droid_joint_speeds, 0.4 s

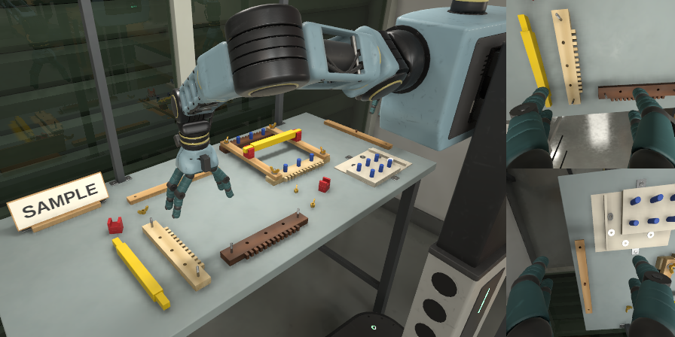R joints 44 77 -55 117 -103 84 127, 400 -337 164, 0 0 -100, 0 100 0, 112, tips 19 -66 131, 19 66 131, -19 66 131, -19 -66 131. L joints 42 112 -70 121 -88 61 -79, 291 474 165, 0 0 -100, -1 -100 0, 112, tips 19 66 131, 19 -66 131, -19 -66 131, -19 66 131. Torso joints 801. Base. Camera -331 778 641, 70 -51 -50, -58 -81 1

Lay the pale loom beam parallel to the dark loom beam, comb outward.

[-0.01, 0.04, 0.00, 0.04, 0.01, -0.02, 0.01, 0.00, 0.000, 0.000, 0.000, 0.000, 0.000, 0.000, 0.000, 0.000, 0.000, 0.000, 0.000, 0.000, 0.00, 0.04, -0.01, 0.03, 0.00, -0.02, 0.00, 0.00, 0.000, 0.000, 0.000, 0.000, 0.000, 0.000, 0.000, 0.000, 0.000, 0.000, 0.000, 0.000, 0.000, 0.180, 0.081, 0.188]
